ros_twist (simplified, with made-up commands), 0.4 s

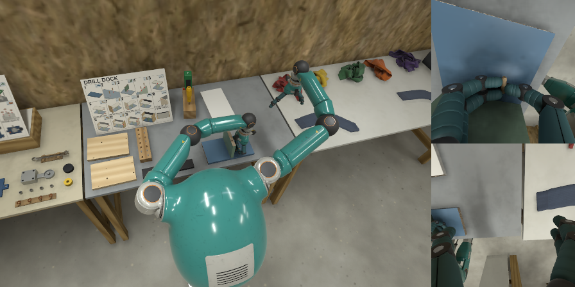R 477 -523 206, 0 2 -100, -1 -100 -2, 126, tips 0 -88 138, 12 87 138, -12 87 139. L 378 -241 16, -3 13 -99, -98 -18 0, 2, tips 0 10 129, 12 -9 130, -12 -8 131. Base. Camera -375 184 1235, 55 -22 -81, -28 -96 7

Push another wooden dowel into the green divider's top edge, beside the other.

right_twist: {linear: {x: 0.000, y: 0.000, z: 0.000}, angular: {x: 0.00, y: 0.00, z: 0.00}}
right_gripper: {position: 0.126}
right_thumb: {thumb_x: 0.000, thumb_y: 0.000, thumb_z: 0.000}
right_index: {index_x: 0.000, index_y: 0.000, index_z: 0.000}
right_middle: {middle_x: 0.000, middle_y: 0.000, middle_z: 0.000}
left_twist: {linear: {x: 0.003, y: -0.015, z: 0.011}, angular: {x: 0.00, y: 0.00, z: 0.00}}
left_gripper: {position: 0.000}
left_thumb: {thumb_x: 0.000, thumb_y: 0.000, thumb_z: 0.000}
left_index: {index_x: 0.000, index_y: 0.000, index_z: 0.000}
left_middle: {middle_x: 0.000, middle_y: 0.000, middle_z: 0.000}
cmd_vel: {linear: {x: 0.000, y: 0.000}, angular: {z: 0.000}}
